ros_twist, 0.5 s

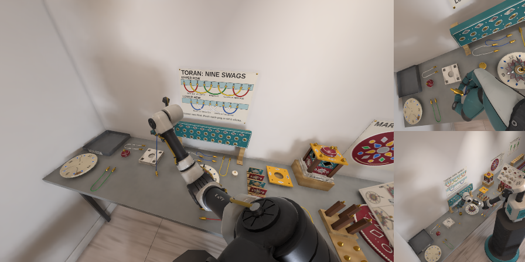R 603 -298 296, 62 59 -52, 8 -71 -70, 2, tips 19 34 106, 19 57 108, 7 45 63, -10 43 57, -22 42 51. Base. Head -45 35. Camera 58 -67 717, 58 -58 -58, -71 -71 0

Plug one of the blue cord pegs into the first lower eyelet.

twist: {linear: {x: -0.098, y: -0.194, z: -0.056}, angular: {x: -0.07, y: -0.11, z: -1.17}}
gripper: {position: 0.000}
thumb: {thumb_x: 0.000, thumb_y: 0.012, thumb_z: -0.006}
index: {index_x: 0.002, index_y: -0.010, index_z: -0.006}
middle: {middle_x: 0.000, middle_y: 0.000, middle_z: -0.003}
ring: {ring_x: 0.000, ring_y: 0.000, ring_z: 0.000}
little: {little_x: -0.001, little_y: 0.000, little_z: -0.002}
cmd_vel: {linear: {x: 0.000, y: 0.000}, angular: {z: 0.000}}
head: {pan: 0.00, tilt: 0.00}
